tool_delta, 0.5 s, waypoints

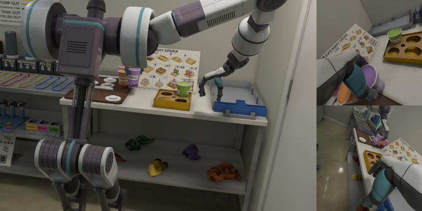R 311 510 1540, 0 100 -1, -74 1 68, 82, tips 21 7 153, 30 109 155, 6 109 155. L -123 494 1877, -1 100 1, -79 0 -61, 75, tips 22 -10 153, 30 -105 155, 6 -106 154. Base. Camera 1452, 2 35 93, 100 -6 0

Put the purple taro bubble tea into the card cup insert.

R501500500500500500501t500500500i500500500m500500500 L664374478501500500485t499486500i500509500m500506499 B500500500
